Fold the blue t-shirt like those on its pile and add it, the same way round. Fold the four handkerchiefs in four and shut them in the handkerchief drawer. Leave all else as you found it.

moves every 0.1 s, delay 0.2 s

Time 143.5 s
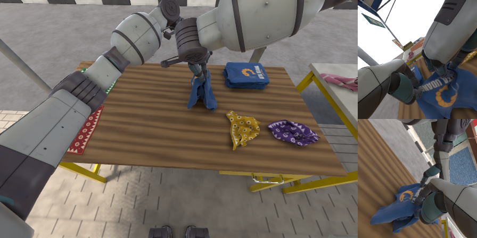C556 R530600377538593498504500600000t520551651i531571654m505571654e606497323 L531603409520598499402520504000t525449652i528428655m506433653e427579329 E500556

hold
hold
R500500500
hold
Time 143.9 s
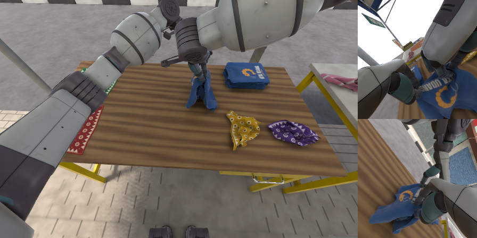C556 R530600378538593498504500600000t520551651i531571654m505570654e606497323 L531603409520598499402520504000t525449652i528428655m506433653e427579328 E500556

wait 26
R497506499500500498500 L497505500500500498500
R494512499500500496500 L494511500
R491516499500500495500 L491515500499500497500
R490514499500500495500 L490512501499501497500
R488511499e479502509 L487509501
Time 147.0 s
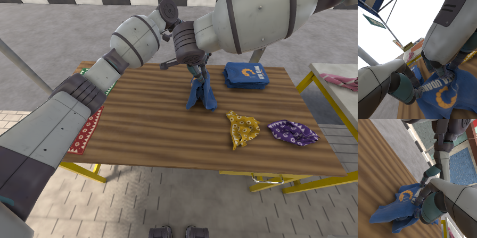C556 R529603378540592498505500600000t520551651i531571654m505570654e603498325 L530605409522598499403522504000t525449652i528428655m506433653e426581328 E500556

R485506500500499498500 L486506500500500499500
R484503499 L484503499
R483504498500500499500 L483503499500500499500
R483504500500500499500 L483503500
